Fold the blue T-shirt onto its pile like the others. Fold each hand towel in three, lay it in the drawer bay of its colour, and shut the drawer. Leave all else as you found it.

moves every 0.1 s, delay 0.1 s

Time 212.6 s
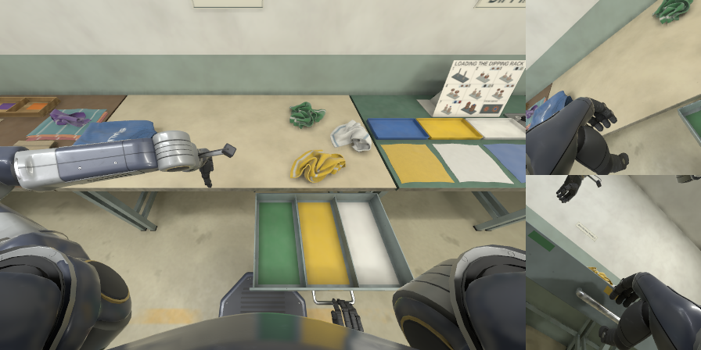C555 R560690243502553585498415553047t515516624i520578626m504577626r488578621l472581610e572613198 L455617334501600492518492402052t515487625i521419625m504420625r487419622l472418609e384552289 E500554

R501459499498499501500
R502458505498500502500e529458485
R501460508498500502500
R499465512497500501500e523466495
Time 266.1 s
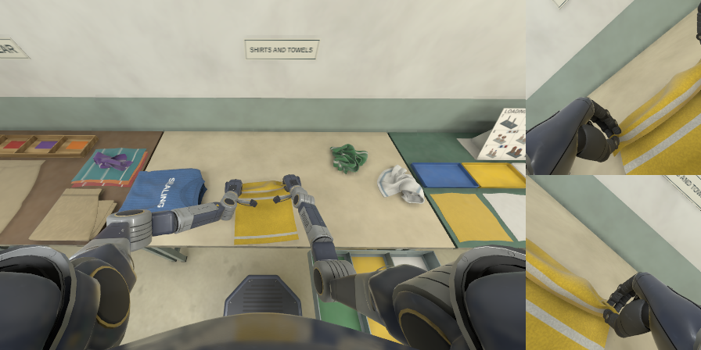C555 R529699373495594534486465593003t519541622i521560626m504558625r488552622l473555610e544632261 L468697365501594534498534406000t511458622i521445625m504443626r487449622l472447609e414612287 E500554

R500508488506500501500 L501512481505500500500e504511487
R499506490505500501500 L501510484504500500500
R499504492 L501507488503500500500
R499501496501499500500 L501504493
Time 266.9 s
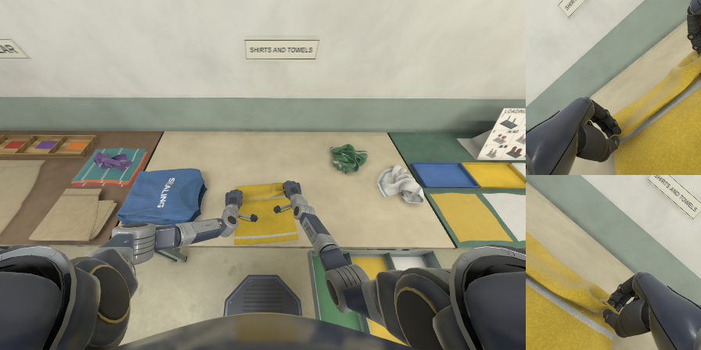C555 R528703369494591542486458590003t519541622i521560626m504559625r488552622l473555610e552633257 L469703357501591542498542409000t511457622i521445625m504443626r487449622l472447609e415618281 E500554

R500499499
R499497501 L499498500499500500500
R499493504498500499500 L499496501497500500500
R499492503495500499500 L500494501496500500500
R499494500494500499500 L500492502494500500500
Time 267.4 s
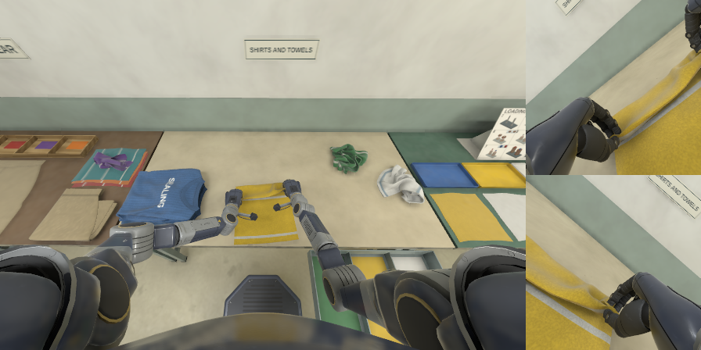C555 R528701370494592539486460591003t519541622i521560626m504559625r488552622l473555610e550633257 L469702358501592539498539408000t511457622i521445625m504443626r487449622l472447609e414617281 E500554

R500493499492500499500e475497502 L501490502492500500500
R501491500490500499500e475496506 L501489502490500501500
R501491500489500498500 L501489502489500501500
R501490502487501497500 L501489503487500500500
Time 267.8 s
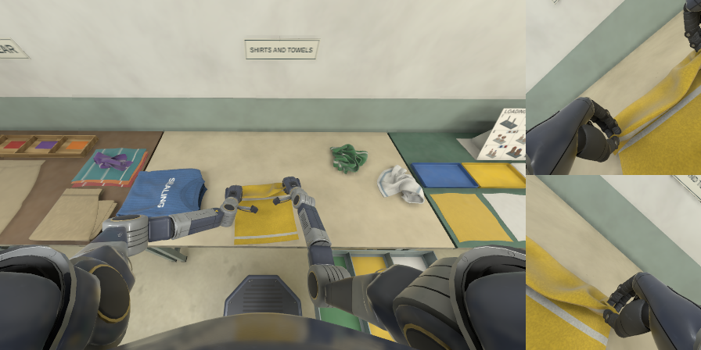C555 R528698370495596527485473595003t519541623i521559626m504558625r488552622l473555610e540632258 L469698358500596526498526404000t511458622i521445624m504443626r487449622l472447609e412613284 E500554

R501490503484501497500 L501490503485500500500
R500493502483501498500 L502492502483501501500
R500496501483500498500 L501495502482500501500
R500498501483500497500 L501497501483500500500
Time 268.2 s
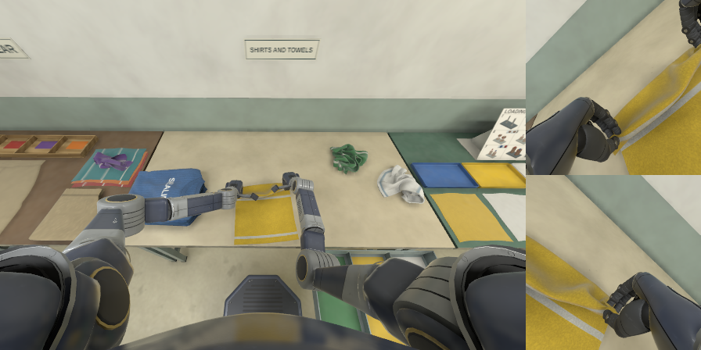C555 R528695370499600503485497599003t519540623i521559626m504558625r488552622l473555610e533629266 L469695359499600503497503400000t511458622i521445624m504443626r487449622l472447609e411604294 E500554

R500500500483500497500 L501499499483500500500
R500501498483500497500 L501500499482500501500e517481522
R500501498483500497500 L502501500482500501500e520487518
R500502499484500498500 L502502501483499500500e521496512
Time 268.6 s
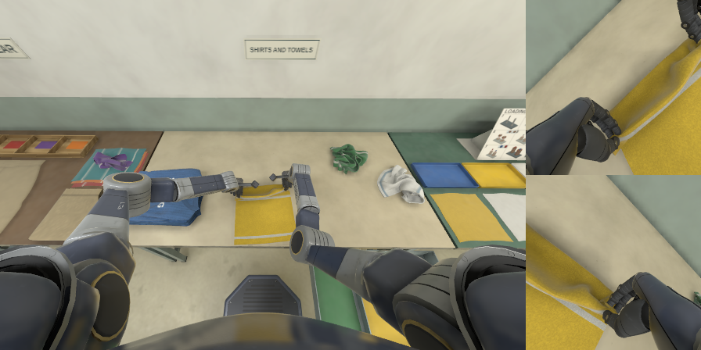C555 R528696369504597476486524596003t519540623i521558626m504557624r488552622l473555610e530622279 L469695358498597477497477403000t511458623i521445624m504443626r487449622l472447609e416595304 E500554

R501504500485500498500 L501504500485499500500e522502507
R501505500490499498500t498514495l500499500 L501507500490500500500e519506503
R500505500496499499500 L501509499
L500506498499500500500
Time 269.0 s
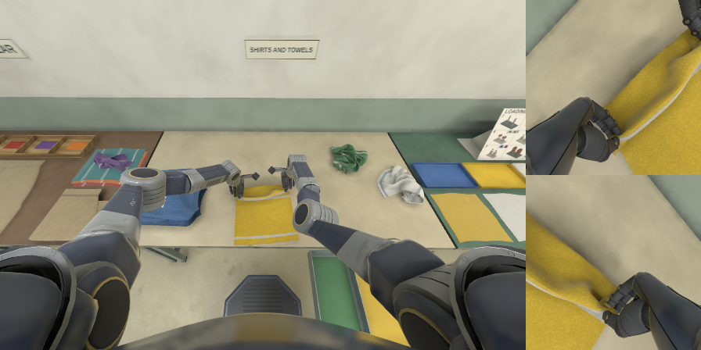C555 R528698369506591459486542590003t519539624i521558626m504557624r488552622l473554610e532612293 L470697358499591459498459409000t511458623i521445624m504443625r487449622l472447609e424595307 E500554

R500499498
Rr500499500
hold
hold
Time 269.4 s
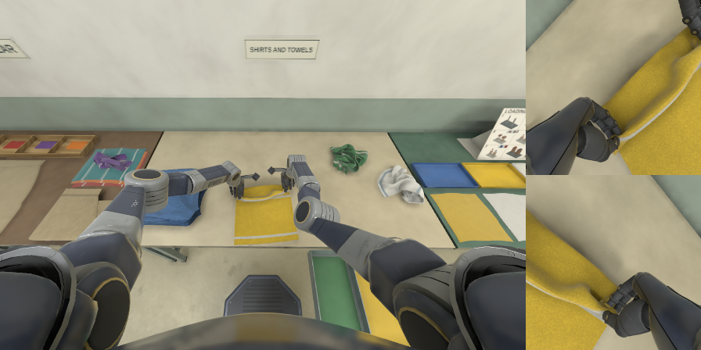C555 R528698369507591459486542590003t519539624i521558626m504557624r488552622l473554610e533611295 L470698358499591458498458409000t511458623i521445624m504443625r487449622l472447609e425596307 E500554

R501500500502500501500 L500500500501500500500
R501502501504500501500 L499502501502500500500
R500503501506500501500 L499504502504500500500
R500504501507500501500i500488496 L499505503505500500500
R500505501508501501500 L499505503505500500500
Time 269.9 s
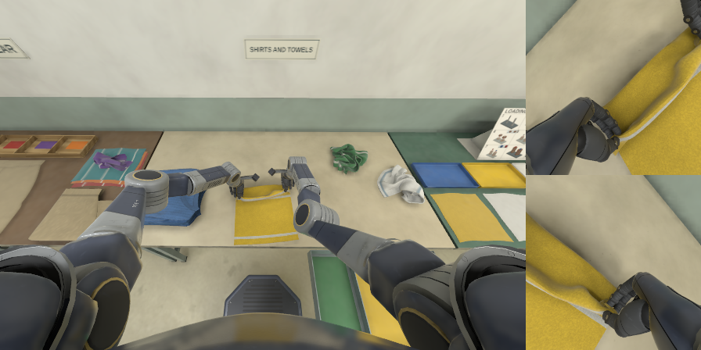C555 R528699370505593464486537592003t519539624i521558626m504557624r488551622l473554610e532613293 L469700359499592461497461408000t511458623i521445624m504443626r487449622l472447609e425597306 E500554

R500504502508501502500 L500505503505500500500
R500504501507500502500 L500504503504500500500
R501503501505500501500 L500503502503500500500
L500501501
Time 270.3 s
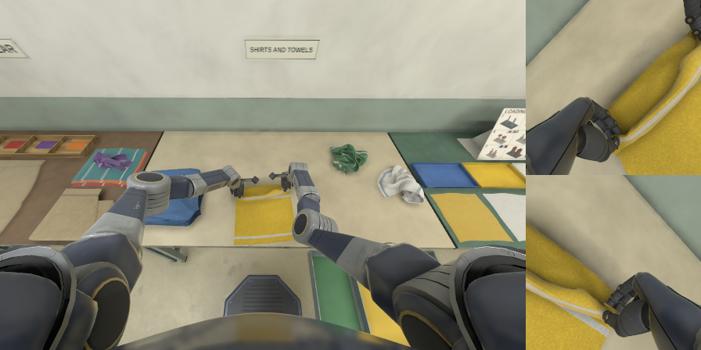C555 R528702372503597474486526595003t519539624i521558626m504557624r488551622l473554610e532617288 L469702362499595468497468405000t511458623i521445624m504443626r487449622l472447609e426598306 E500554

hold
hold
hold
Rt497509497i499493498m501500500r499504501l499503501 Lt505492497i500503499m500502499r500496501l499497501
Rt496488502i500512502m500517503r498519503l496516502 Lt504511502i500487502m500487501r499482503l496484503
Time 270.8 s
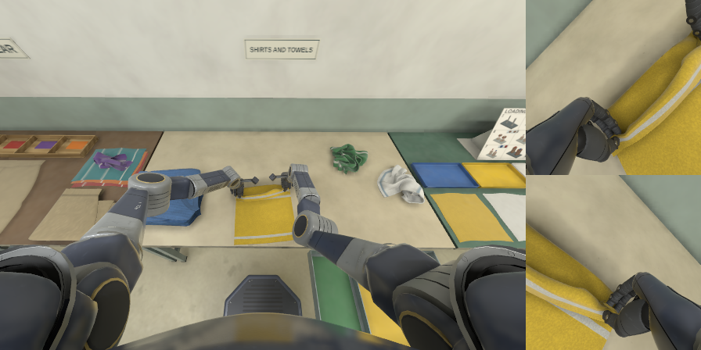C555 R528702372503597476486524596003t519539624i521558626m504558625r488552622l473554610e532617288 L469703362499595469497469405000t511458623i521445624m504443626r487449622l472447609e426598306 E500554

Rt496464502i500530501m500534502r499539502l498536499 Lt504533503i500472503m500473501r499465501l498467501
Rt497457500i500536499m500536499r500538499l501537495 Lt502540502i500468501m500469500r500466499l500468498
Ri500532496m500523498r502524497l502522495 Li500475499m500478499l503478496
Ri499524495m500511498r501512497l502510496 Li500481497m500483498r501489498l502489496
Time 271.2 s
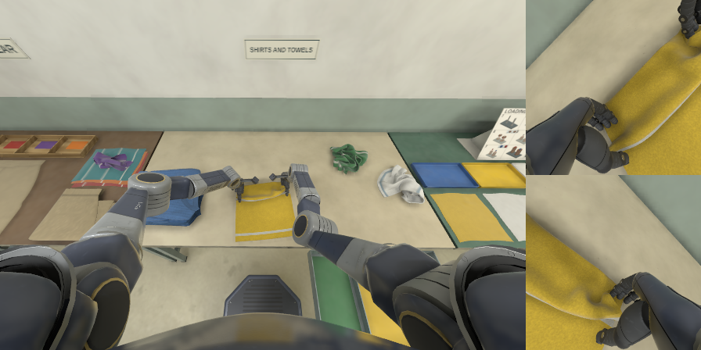C555 R528702373503597476486524596073t515503626i521588627m504593626r487592623l471592608e532617288 L469702363499595469497469405060t515492626i521417627m504416626r487413623l470413610e426598306 E500554

Ri499516496m500503500 Li500486497m500487498l502494498
Rt500499500i500510497l501503499 Li500490498m500490499
Ri500504499l500502499 Li500493499
Ri500501500
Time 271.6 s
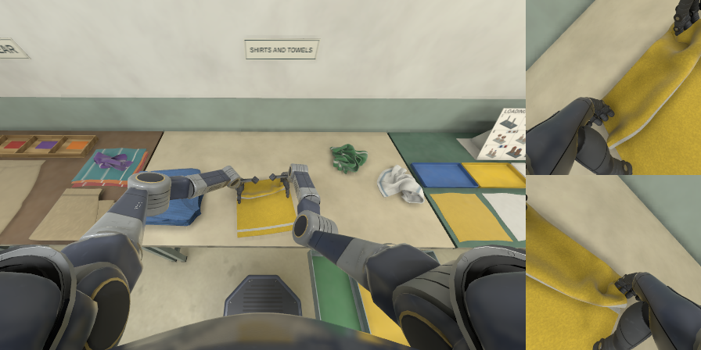C555 R528702373503597476486524596093t515495624i520607623m504599626r487599621l472598605e532617288 L469702363499595470498470405081t515499625i521404624m504404624r488406622l472405607e426598306 E500554

Ri500498501 Li500497500
Ri501496501 Li500498500m500498501
Ri501495501 Li500499500
Ri501494502 Li501500500m500499501
Ri500494502 Lm500499501
Ri500494502 Li501500500m500500501
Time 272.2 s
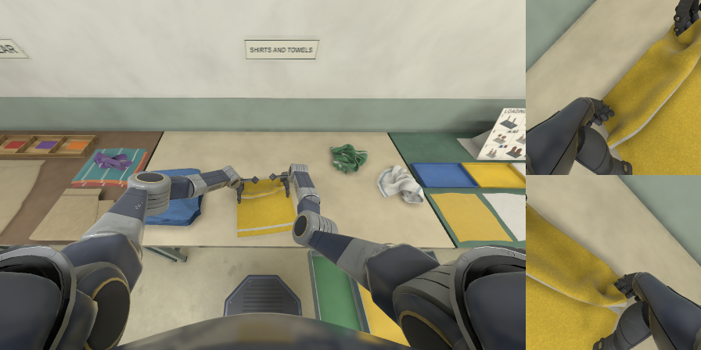C555 R528702373503597477486523596091t515495624i521604624m504599626r487599621l473596607e532617288 L469702363499595470497470405081t515499625i521404625m504404625r488406622l472405607e426598306 E500554

Ri500494501 Li500501500
Ri500495501 Lm500500501
Li500501500
Lm500500501
R500496496501500500500 L500497496500500501500m500500501
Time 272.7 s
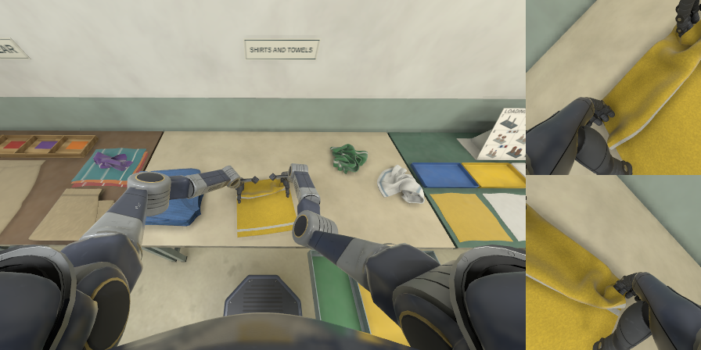C555 R528702373503597477486523596088t515495624i521598625m504599626r487599621l473596607e532617288 L469702363499595470497470405079t515499625i521405625m504405625r488406622l472405607e426598306 E500554

R500488494503499500500 L501488494503500501500i500501501
R500479491505499500500 L501479492507500500500m500501500e481485502
R501473488508500501500i500501500e493514469 L500473490511500500500i500501500
R502475483511500501500i500502500 L500475487513500500500
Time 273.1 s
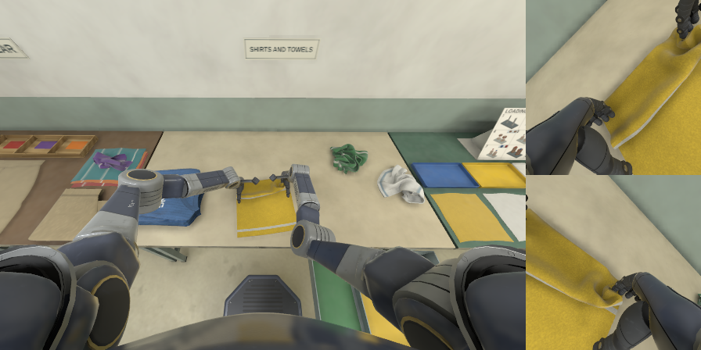C555 R528697371503598481485519597088t515495624i521596626m504599626r487599621l473596607e530621280 L469697361498597476498476403079t515499625i521406626m504405626r488406622l472405607e421594306 E500554

R503482479512500502500 L501483484513500499500
R503488477513500502500 L502488482514500499500
R503491476513500502500 L503491480514500500500
R503492473513500503500 L503492477514500500500e486516479
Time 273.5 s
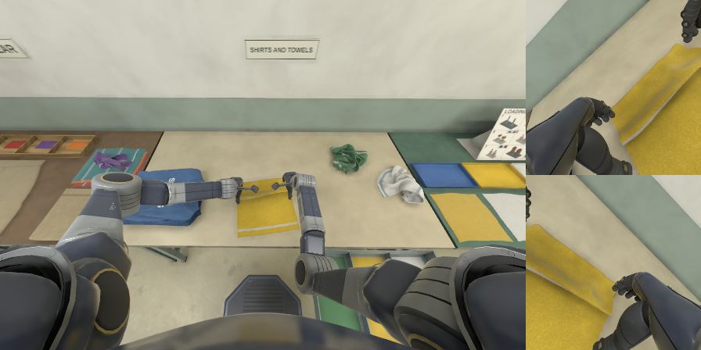C555 R529689364501600500485500599089t515495624i521598626m504599626r487599621l473596607e533630261 L469689357499600497498497400078t515499625i521407625m504406626r488406622l472405607e410594301 E500554

R503494470513500503500 L502493475514500500500
R504495467513500502500 L501495473514500500500
R504496465513500502500 L502497470514500500500
R502498467512500502500 L502499472513500500500e496516479
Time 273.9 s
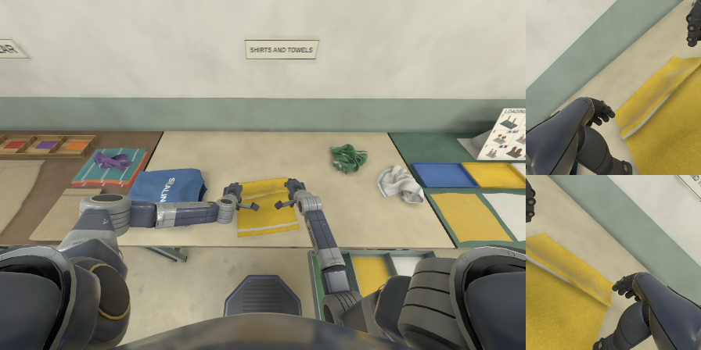C555 R530686352498598520485480597089t515495624i521598626m504599626r487599621l473596607e550634240 L470686347499598518498518402078t515499625i521407625m504406626r488406622l472405607e404602290 E500554

R501500473509500502500 L501500477510500500500
R500501482505499502500 L500501485506500500500
R499501492
hold
